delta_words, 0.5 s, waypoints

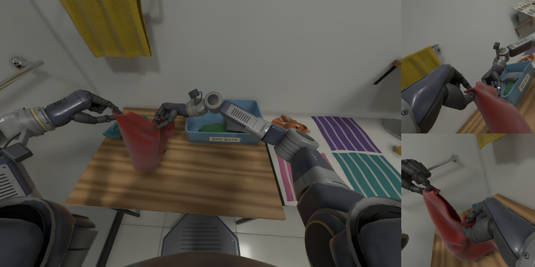R -169 392 345, -66 48 -58, -71 -13 70, 0, tips 15 38 123, 16 56 125, 7 45 62, -10 43 56, -22 42 51. L -264 290 300, 49 76 43, -48 65 -59, 0, tips 16 -39 123, 16 -57 124, 6 -45 62, -10 -43 56, -22 -42 51. Base. Head 0 52. Camera 615, 0 79 61, 100 0 0

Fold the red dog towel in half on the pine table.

R right 21 up 15 near 11 tipaway 6 cw 10 tipright 6t501509497i502489496m500500500r500500500l501499501 L left 8 down 12 near 3 tipnear 4 ccw 9t500493498i501508497m500501501r500500500l501501500 B500500500
